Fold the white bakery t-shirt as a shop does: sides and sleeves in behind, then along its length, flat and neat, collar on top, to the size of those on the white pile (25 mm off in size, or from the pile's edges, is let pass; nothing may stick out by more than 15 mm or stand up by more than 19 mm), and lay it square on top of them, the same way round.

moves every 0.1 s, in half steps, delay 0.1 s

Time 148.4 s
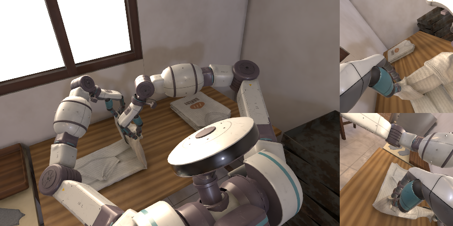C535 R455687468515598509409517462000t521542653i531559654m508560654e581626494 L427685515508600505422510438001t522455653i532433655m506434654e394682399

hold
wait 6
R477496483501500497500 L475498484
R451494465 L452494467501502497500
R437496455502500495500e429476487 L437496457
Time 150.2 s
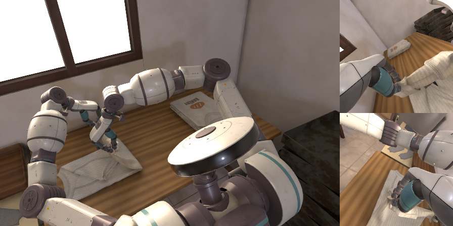C535 R426690448522597513411525462000t521542653i531559654m508560654e545619485 L398689494512599508421514440001t522455653i532433655m506434654e383687379

R454526468501500497500e441502479 L452526468
R455530470503498497500 L457528469501502497500
R457532469503498497500 L457532469
R457532471 L460534472e489510470
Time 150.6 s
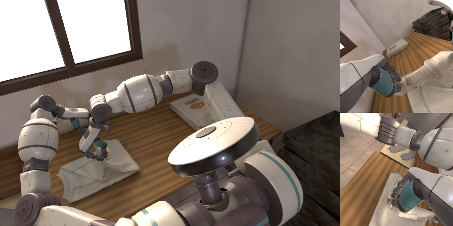C535 R416697441525596515412528462000t521542653i531559654m508560654e532621481 L388695487513599509421516441001t522455653i532433655m506434654e380690372

R462534471502500499500 L463534473499500498500e490508472
R465536474501500497500 L465534474
R468536476503500497500 L468536477501502497500
R469538479e458510479 L469538479
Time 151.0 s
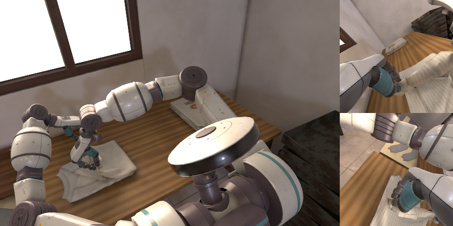C535 R409704435527595516413531462000t521542653i531559654m508560654e521625476 L381703482515599509421517441001t522455653i532433655m506434654e379693366

R469538479502500499500e461512480 L470538481
R472536482501500497500e462518482 L474536482502500499500
R476536481501498497500 L477536483
R477536485502498499500e469532492 L477536485
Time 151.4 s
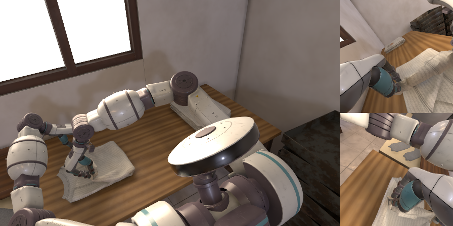C535 R403711432529594517413533463000t521542653i531559654m508560654e514627473 L375710478515598510421518442001t522455653i532433655m506434654e378696363

R480536486502500499500e474544499 L480536486499502498500
R483536487501500497500e475558503 L483534487
R485532488e480554503 L486532490
R491518493502500499500e488534502 L492520495502500499500
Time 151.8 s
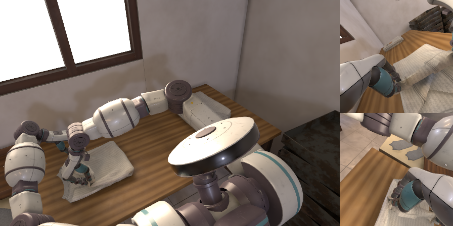C535 R399720428530594518414535462000t521542653i531559654m508560654e507640472 L371719475516598510421519442001t522455653i532433655m506434654e378700360

R497502497e493510498 L497504497
hold
hold
hold
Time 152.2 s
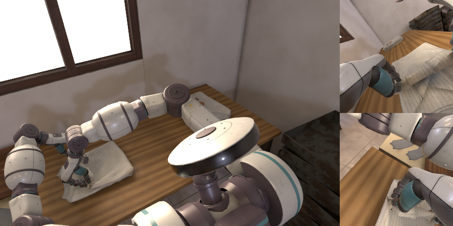C535 R398721428530594519414535463000t521542653i531559654m508560654e507641472 L371719475517598511421520442001t522455653i532433655m506434654e378700359

R500502500
R501502502
R503502503 L503500501
hold
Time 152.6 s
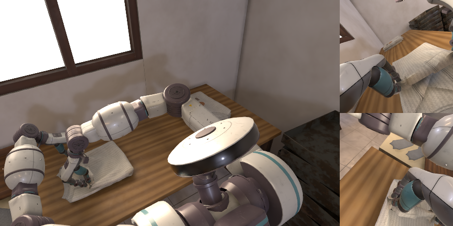C535 R398721428530594518414535463000t521542653i531559654m508560654e507641473 L371719475517598511421520442001t522455653i532433655m506434654e378700359

hold
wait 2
R495506498 L495506498
R490514495e489526500 L490514495
R485522495501500497500e485546499 L487522494
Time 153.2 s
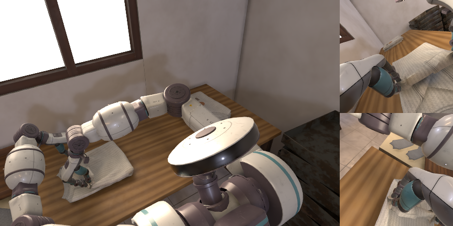C535 R398722428530594518414535463000t521542653i531559654m508560654e506644473 L370720475516598510421519442001t522455653i532433655m506433654e378701359

R486524497e483556500 L488526496
R486526497e485556499 L488528496501502497500
R489526498502500499500e489554500 L490524497
R493524498e491546499 L495522498
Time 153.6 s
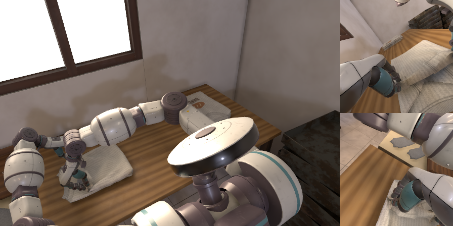C535 R395727427531593519415536463000t521542653i531559654m508560654e503656472 L367725474518598511420521443001t522455653i532433655m506433654e378702359

R496520499e494538500 L496520499
R498510501 L496510499
hold
hold
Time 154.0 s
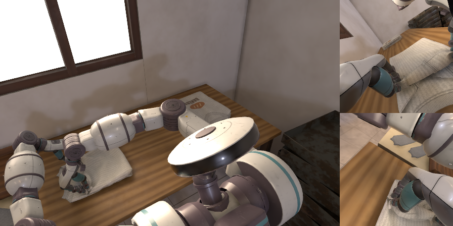C535 R394731427532593519415537463000t521542653i531559654m508560654e502661473 L367729473518598511420521443001t522455653i532433655m506433654e379704358

hold
R498500501
hold
hold
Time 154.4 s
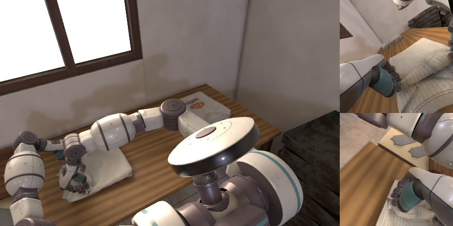C535 R394730427532593519415537463000t521542653i531559654m508560654e502661473 L367729473518598511420521443001t522455653i532433655m506433654e379704358

Rt503526491i498487494m499495496 Lt502473489i497515493m500506496
Rt501508497i499509501m498511499 Lt501493496i498499498m500493499
Rt501490500i499522502m498521501 Lt499513500i499482501m500486500
Rt501484501i499525501m499525502 Lt500519500i498482500m500485500
Rt500481502i499522500m500521501 Lt500522501i498480500m500482501
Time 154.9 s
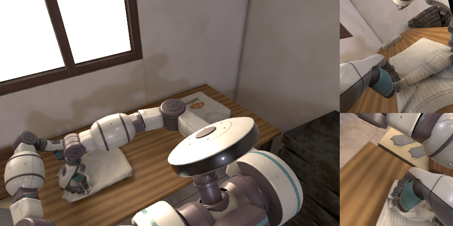C535 R394730427532593519415537463004t521544652i530567655m506570653e502661472 L367729473518598511420521443007t522455652i531428654m506427653e379704358

Rt500491501i500512499m500510500 Lt500511500i499491499m500490500
Rt500498500 Lt500502500i500497500m500495501
hold
hold
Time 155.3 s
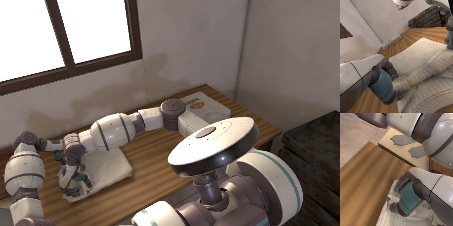C535 R394731427532593519415537463041t522528653i530589654m506589655e502661472 L367729473518598511420521443041t522473653i530411655m506411655e379704358

Li500501500
Ri500499500
hold
R500498500498500501500 L500498500
R499496498498500505500 L497496499499500503500
R497494499495500508500 L497494499498500505500
R497494499493500511500 L497494497496500506500
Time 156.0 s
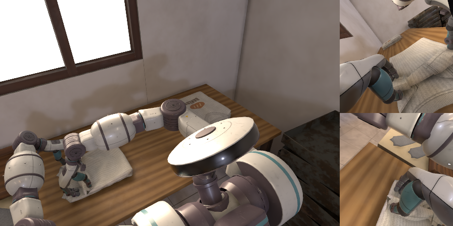C535 R394730427530594519414535463040t522528653i530588654m506589655e503661473 L366729473517598511420520443040t522472653i530412655m506411655e379703358

R497494499492500513500 L495494498496500506500
R497494497490500514500 L495492498496500508500
R497494499490500514500 L495492498496500508500
R497494499492500513500 L497492497496500506500
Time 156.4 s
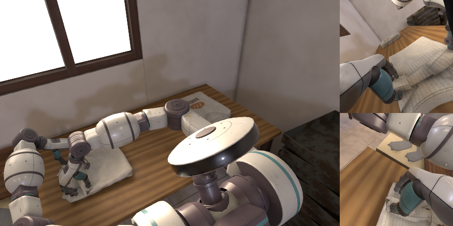C535 R393729426521597513411525461040t522528653i530588654m506589655e507664477 L365727473512599508419514443040t522472653i530412655m506411655e378701359

R497494499493500511500 L497494497496500506500
R497494499495500508500 L497496497498500505500
R497496499496500506500 L497498499499500503500
hold
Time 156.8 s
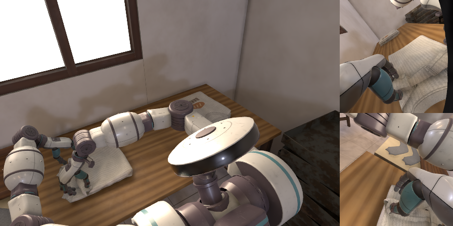C535 R392727426512599508410514460040t522528653i530588654m506589655e511667480 L364726472508600505419509442040t522472653i530412655m506411655e378699359

hold
hold
hold
R500486500t500501500m500499500e500484500 L500484500i500501500m500501500
R500472500t500505500i500497501m500495500 L500470500t500497500i500504500m500505500
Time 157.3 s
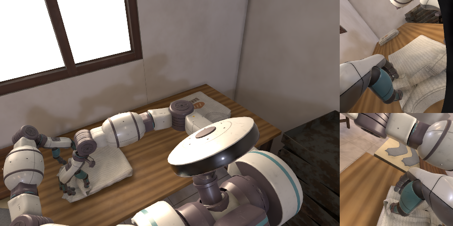C535 R391727425512599507410514460040t522528653i530588654m506589655e512667480 L364726472508600505419509442040t522472653i530412655m506411655e378699359

R502464499m500495500 L500464500t500496500i500505500e497478503
R504468501i500496500 L501468497t500496500
R517474513499498503500t500505499i500496499m500498499 L501474496500494500500t500499500
R532482524497498503500t499501500i500498500m500499500 L502486493500486500500t500493499i500505499m500503499
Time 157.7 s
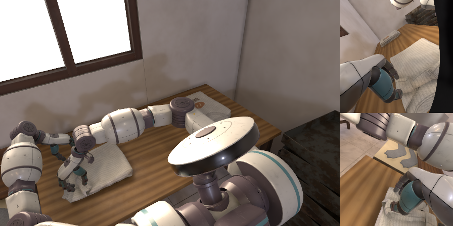C535 R392721426512599507410514460032t522532653i530585655m506584655e512663480 L364719472507600505419509442032t522469653i530416655m506416655e377696359

R541484536496498506500 L505488492503482501500t500499500i500501500m500501500
R546484539496496506500 L509486490504480501500t500497499i500502499m500502499
R552484543496496506500t500499500e566506536 L509484488504480501500t499502500i500498500m500499500
R553484547494496506500e572506535 L510486486504478501500
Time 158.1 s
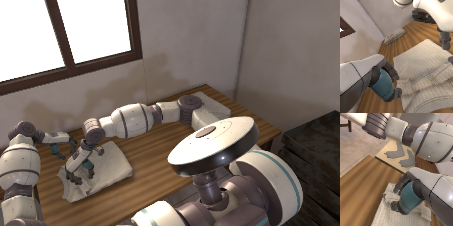C535 R400717432507600505410509457029t521533653i530583655m506583655e523664487 L365716470506600507427509433027t522466653i530419654m506418654e375696352

R555486552494496506500e576512534 L514486486504476501500t500502501i500498501
R557488556494496506500e577520531 L515486484504474501500t500501501
R557486562494496506500e579522529 L517488483506472500500
R558486566493496509500e582524526 L521486482506472500500
